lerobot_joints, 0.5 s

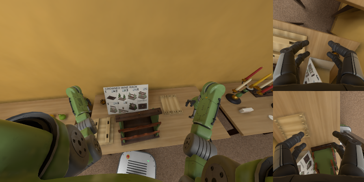R joints 20 -16 80 46 123 145 -83, 477 -338 277, -1 0 -100, -100 -10 1, 77, tips 19 -46 146, 18 47 147, -18 46 147, -18 -46 146. L joints 43 8 34 55 139 120 -55, 427 523 136, 0 0 -100, 87 49 0, 51, tips 18 33 147, 18 -34 147, -18 -34 147, -18 34 147. Torso joints 818. Base. Camera 110 17 908, 61 10 -79, 17 -99 0
{"right_j1.pos": 20.1, "right_j2.pos": -15.8, "right_j3.pos": 80.5, "right_j4.pos": 46.3, "right_j5.pos": 122.6, "right_j6.pos": 144.7, "right_j7.pos": -83.1, "right_grip.pos": 61, "right_thumb_x.pos": 18.6, "right_thumb_y.pos": -46.5, "right_thumb_z.pos": 146.3, "right_index_x.pos": 18.4, "right_index_y.pos": 46.5, "right_index_z.pos": 146.5, "right_middle_x.pos": -18.4, "right_middle_y.pos": 46.5, "right_middle_z.pos": 146.6, "right_ring_x.pos": -18.4, "right_ring_y.pos": -46.3, "right_ring_z.pos": 146.3, "left_j1.pos": 43.2, "left_j2.pos": 8.3, "left_j3.pos": 34.2, "left_j4.pos": 54.7, "left_j5.pos": 139.3, "left_j6.pos": 119.9, "left_j7.pos": -54.9, "left_grip.pos": 41, "left_thumb_x.pos": 18.4, "left_thumb_y.pos": 33.5, "left_thumb_z.pos": 146.9, "left_index_x.pos": 18.4, "left_index_y.pos": -33.8, "left_index_z.pos": 146.7, "left_middle_x.pos": -18.4, "left_middle_y.pos": -33.8, "left_middle_z.pos": 146.7, "left_ring_x.pos": -18.4, "left_ring_y.pos": 33.8, "left_ring_z.pos": 146.6, "t1.pos": 818.0, "forward.pos": 0.0, "left.pos": 0.0, "turn_left.pos": 0.0}

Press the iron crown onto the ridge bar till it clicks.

{"right_j1.pos": 20.7, "right_j2.pos": -17.4, "right_j3.pos": 81.6, "right_j4.pos": 47.2, "right_j5.pos": 122.6, "right_j6.pos": 144.9, "right_j7.pos": -83.8, "right_grip.pos": 62, "right_thumb_x.pos": 18.6, "right_thumb_y.pos": -47.4, "right_thumb_z.pos": 146.2, "right_index_x.pos": 18.4, "right_index_y.pos": 46.4, "right_index_z.pos": 146.6, "right_middle_x.pos": -18.4, "right_middle_y.pos": 46.4, "right_middle_z.pos": 146.7, "right_ring_x.pos": -18.4, "right_ring_y.pos": -46.6, "right_ring_z.pos": 146.3, "left_j1.pos": 43.6, "left_j2.pos": 6.6, "left_j3.pos": 35.4, "left_j4.pos": 56.1, "left_j5.pos": 139.0, "left_j6.pos": 120.8, "left_j7.pos": -55.7, "left_grip.pos": 41, "left_thumb_x.pos": 18.4, "left_thumb_y.pos": 33.7, "left_thumb_z.pos": 147.0, "left_index_x.pos": 18.4, "left_index_y.pos": -34.7, "left_index_z.pos": 146.8, "left_middle_x.pos": -18.4, "left_middle_y.pos": -34.7, "left_middle_z.pos": 146.8, "left_ring_x.pos": -18.4, "left_ring_y.pos": 34.8, "left_ring_z.pos": 146.8, "t1.pos": 818.0, "forward.pos": 67.0, "left.pos": 34.2, "turn_left.pos": -7.3}
